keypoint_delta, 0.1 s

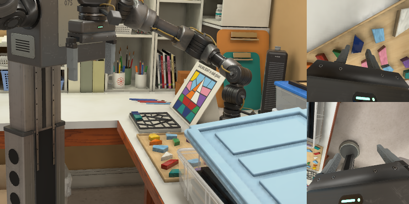R -134 206 1038, 0 100 0, -59 0 -81, 110. L 335 615 1727, -1 100 0, -44 0 -90, 48. Base. Camera 673, 1 25 97, 100 -5 0

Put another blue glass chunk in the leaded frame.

R500499501 L500502501501500500501500500 B500500500
